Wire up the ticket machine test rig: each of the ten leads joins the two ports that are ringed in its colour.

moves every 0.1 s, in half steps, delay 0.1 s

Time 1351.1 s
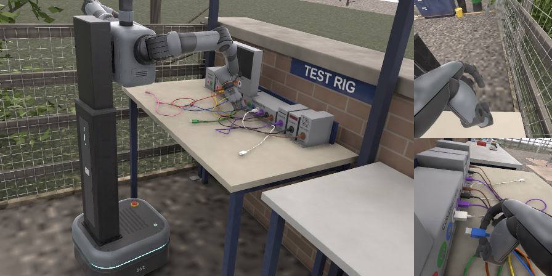C525 R562675724546588510518502402004t516531608i525557610m506546563r486544556e523578680 L394647804474588539564485575018t517478608i526430609m506456575r487460567e350566788

hold
Ri499487492m500499501r500499500
hold
R508500505
R515500508500498500500
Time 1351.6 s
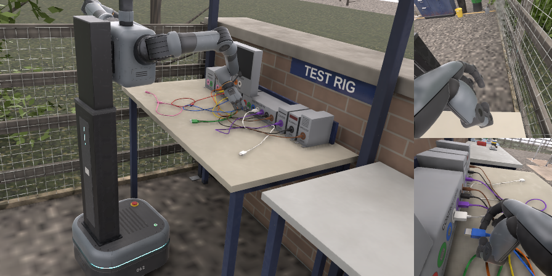C525 R563675724546588510518502402004t516531608i525557610m506545563r486543556e523578681 L394647804474588539564485575018t517478608i526430609m506456575r487460567e350566788

R517500508500496500500t503511495i499488493r500500501
R517500508
R515500508500498500500
R511500507
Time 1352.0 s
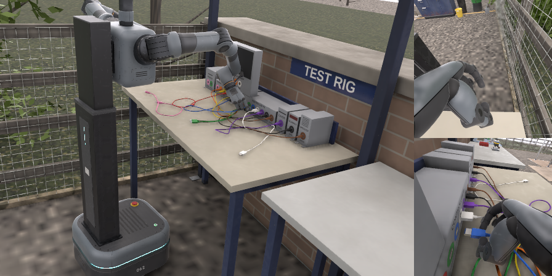C525 R566675726546588511520502402004t516531608i525557610m506545563r486543556e523580681 L394647804474588539564485575018t517478608i526430609m506456575r487460567e350566788

R510502503
R508506501
R508506501
R506502501
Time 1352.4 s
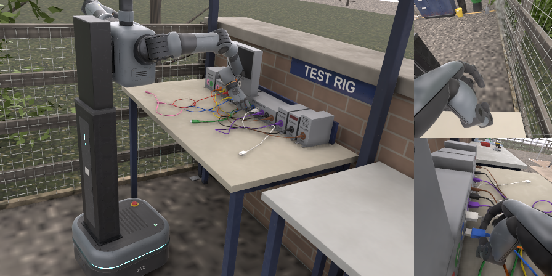C525 R568676727546588511520502402004t516531608i525557610m506545563r486543557e523581682 L394647804474588539564485575018t517478608i526430609m506456575r487460567e350566788

R504500500
R504498502
R500496504
R498494504
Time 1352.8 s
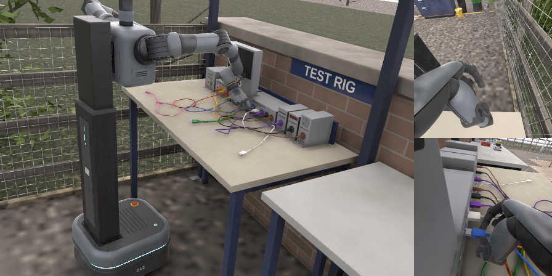C525 R569676727546588511520502402004t516531608i525557610m506545563r486543557e522581682 L394647804474588539564485575018t517478608i526430609m506456575r487460567e350566788

R498492504
R500492504502500500500
R502494502504500500500t502513495i499487492
R504498500508498503500t502515494i499485491
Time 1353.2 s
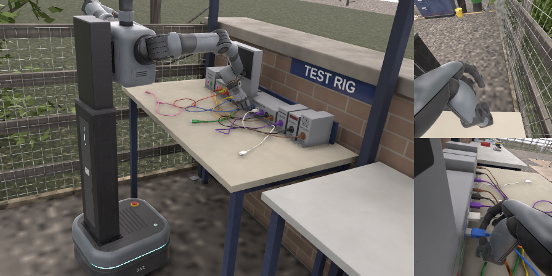C525 R569675728546588512520503402003t517531608i525557610m506545563r486543557e523580682 L394647804474588539564485575018t517478608i526430609m506456575r487460567e350566788

R504502500508498505500t503517493i499483489
R504504500506500505500t504518491i499482487
R504506500498500500500t504516492i499483489
R504506500489500493500t504518491i499481487
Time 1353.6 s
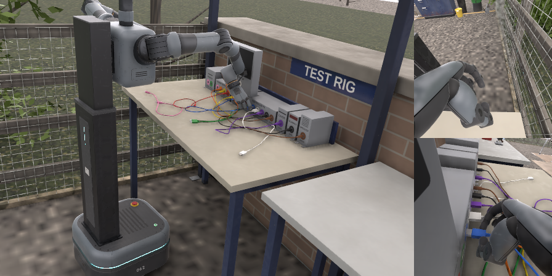C525 R569675728543589516520508402003t516531608i525557610m506545563r486543557e524580680 L394647804474588539564485575018t517478608i526430609m506456575r487460567e350566788

R502506504485500490500t505520490i499480486
R501502506487500493500t505521489i498479485
R504498502498500500500
R506496501508500505500
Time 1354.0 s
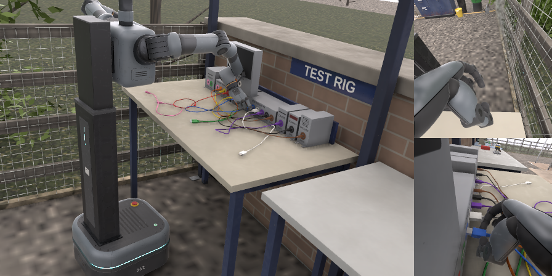C525 R570676728548587508520498402003t516532608i525557610m506545563r486543557e521583684 L394647804475588539564485575018t517478608i526430609m506456575r487460567e350566788

hold
hold
R504500502502500500500
hold
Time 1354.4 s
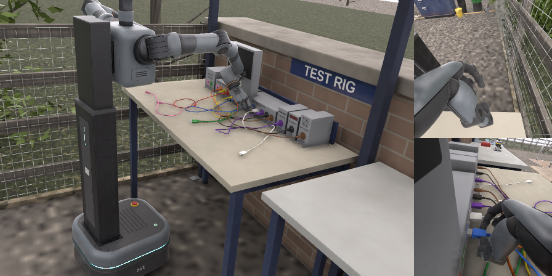C525 R570676728546588511520502402003t515532608i525557610m506545563r486543557e522582682 L394647804474588539564485575018t517478608i526430609m506456575r487460567e350566788

hold
hold
hold
hold
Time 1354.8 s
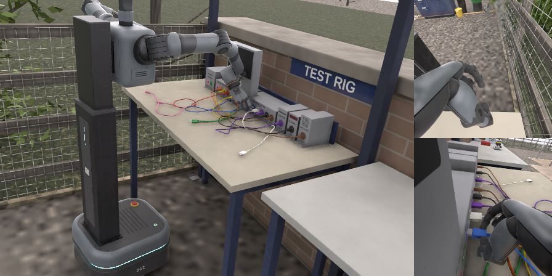C525 R570676728546588512520503402003t515532608i525557610m506545563r486543557e522581682 L394647804474588539564485575018t517478608i526430609m506456575r487460567e350566788

hold
R504498500506498501500t506523488i498476482
R506496499514498500500t507525485i498475479
R506494499514500498500t507526485i498474479
R506494499509500495500
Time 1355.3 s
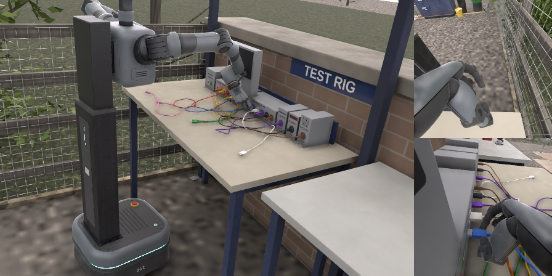C525 R570675728546587518520510403003t514532608i525557611m506545563r486543557e524579679 L394647804474588539564485575018t517478608i526430609m506456575r487460567e350566788

R508496503499500488500
R510498505492500483500
R511498505488500485500
R511496505487500491500t508527484
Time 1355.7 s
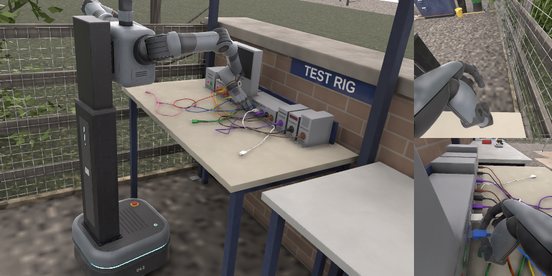C525 R571674728554583515521504402002t513532608i525557611m506545563r486543557e522580683 L394647804475588539564485575018t517478608i526430609m506456575r487460567e350566788

R514500504
R516502502502500500500
R516504504510500505500
R517504506513498505500
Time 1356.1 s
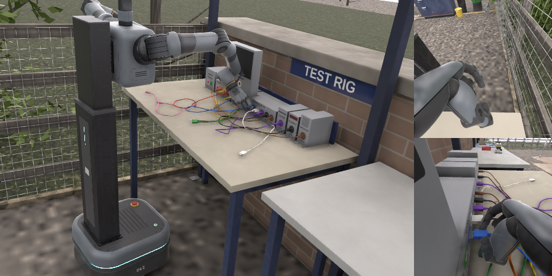C525 R571674728554583515521504402002t513533607i525557611m506545563r486543557e522580683 L393647804475588539564485575018t517478608i526430609m506456575r487460567e350566788

R519504510506498503500
R515502510498500500500
R517504510
R517504508498498498500
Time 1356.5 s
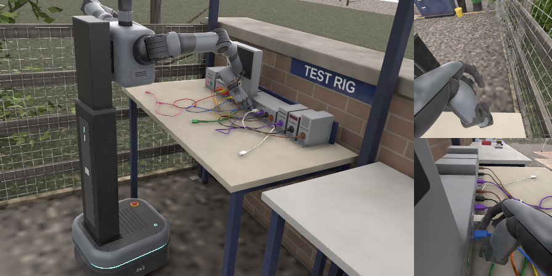C525 R572674729553583516520506402001t512533607i525557611m506545563r486543557e522581682 L393647804475588540564485575018t517478608i526430609m506456575r487460567e350566788

R519502508
hold
R517502510
hold
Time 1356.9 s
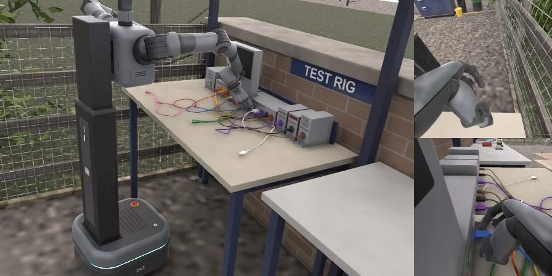C525 R572674729554583516521505402001t511533607i525557611m506545563r486543557e522581683 L394647804475588539564485575018t517478608i526430609m506456575r487460567e350566788

R513502505
hold
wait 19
R508504503t510523487i498475481
R504504500t509521489i498477483e498494502
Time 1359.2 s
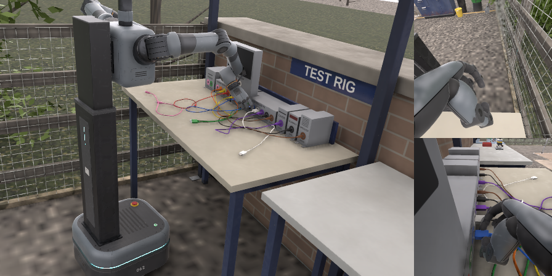C525 R573674729554583516521505402001t511533607i525557611m506545563r486543557e522581683 L394647804475588539564485575018t517478608i526430609m506456575r487460567e350566788

R500502500t509520490i498478484
R500502500t509519491i499479485
R500502500t508514493i499485489m500500503r500499502
Rt506504498i500497495m500500506r500499505
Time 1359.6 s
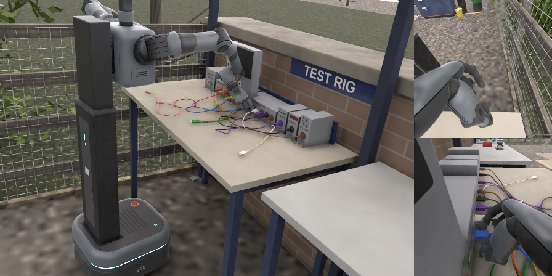C525 R572674729554583516521505402002t512533607i525557611m506545564r486543557e522580683 L394647804474588539564485575018t517478608i526430609m506456575r487460567e350566788

R502502500t505496501i501506498m500499510r500498509
Rt505495500i501507498r500498508
Rt504495500i501507499m500500505r500499507
Rt501497500i500505500m500500502r500500503
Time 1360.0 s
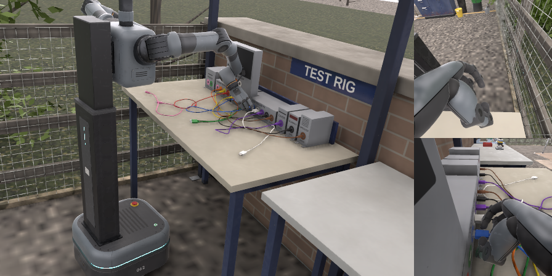C525 R572674730554583516521505402008t517529608i525563608m506544573r487540566e522580683 L394647804474588539564485575018t517478608i526430609m506456575r487460567e350566788

Rt500499500i501503500
Rt499500500r500500499
Rt499501500i500501501
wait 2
Ri500500501
R492502495
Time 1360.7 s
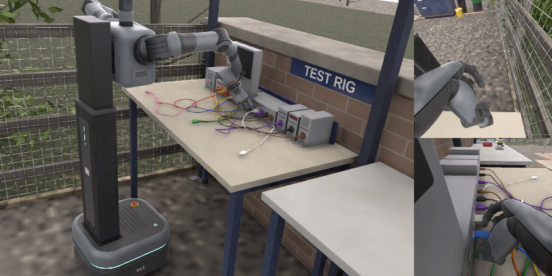C525 R572674729554583516521505402010t517528608i526566609m506544575r487540567e522580683 L394647804474588539564485575018t517478608i526430609m506456575r487460567e350566788

R485502490i500500501
R483504490
R485502490i500499500
R487500493
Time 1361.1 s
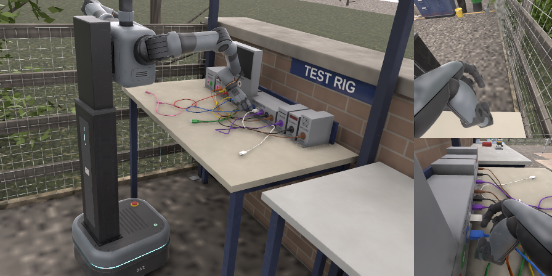C525 R569675728554583516521505402010t517528608i526566610m506544575r487540567e522578682 L394647804474588539564485575018t517478608i526430609m506456575r487460567e350566788

R490500495
hold
hold
Rt500502500i500496499
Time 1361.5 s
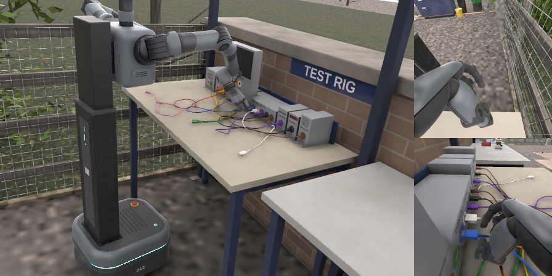C525 R568675727554583516521505402010t517528608i526565609m506544575r487540567e522578682 L394647804474588539564485575018t517478608i526430609m506456575r487460567e350566788

Rt500504500i499494499
hold
Ri499495500
Rt500502500i499495500
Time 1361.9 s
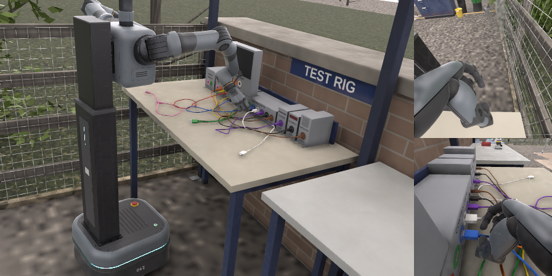C525 R568675727554583516521505402003t517532608i525559609m506544575r487540567e522578682 L394647804474588539564485575018t517478608i526430609m506456575r487460567e350566788

Rt500502500
Rt500503500i499495500
Rt500504500i499495500
Rt500505500
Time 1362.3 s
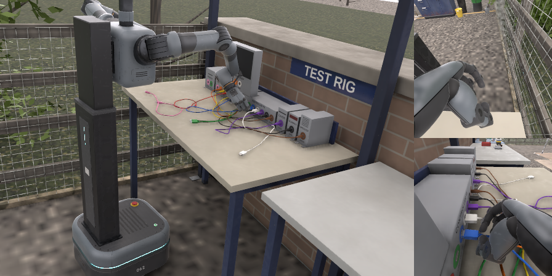C525 R568675727554583516521505402000t517535608i524552609m506544575r487540567e522578682 L394647804474588539564485575018t517478608i526430609m506456575r487460567e350566788

Rt500500499i500500499
Rt501505496i499495496m500500499r500500498
Rt502511494i499490493m500500497r500500497
Rr500500497
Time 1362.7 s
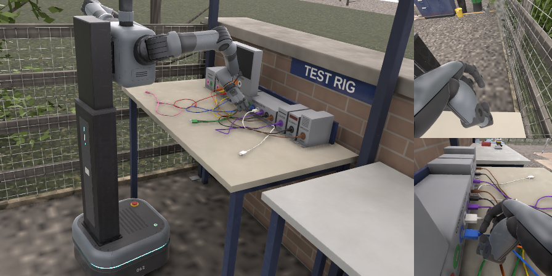C525 R568675727554583516521505402000t517535607i524552609m506544573r487540565e522578682 L394647804474588539564485575018t517478608i526430609m506456575r487460567e350566788

Rt502507497i500494497m500500497r500500497
Rm500500497r500500497
Rm500500497r500500497
Rm500500497r500500497
R504500500
